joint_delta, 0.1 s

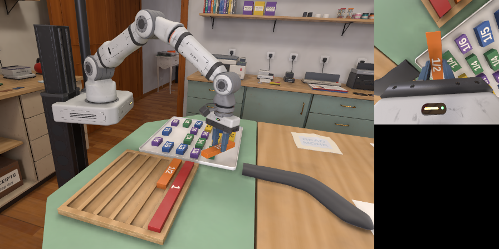R joints 33 55 67 0 59 -78, 634 -368 928, 0 0 -100, -71 70 1, 29. Torso joints 544. Base. Camera 547 -1098 1295, -4 93 -37, 100 6 6

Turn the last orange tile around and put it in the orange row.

R545498503502498690490 B500500500
